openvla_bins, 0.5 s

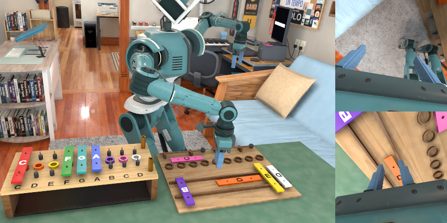R 189 187 1078, -7 91 42, 1 -42 91, 33. L 401 -278 1678, -6 91 41, -51 32 -80, 110. Base. Camera 704, 6 -91 -41

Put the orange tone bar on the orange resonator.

193 155 149 131 83 107 77 128 128 128 128 128 128 255 128 128 128
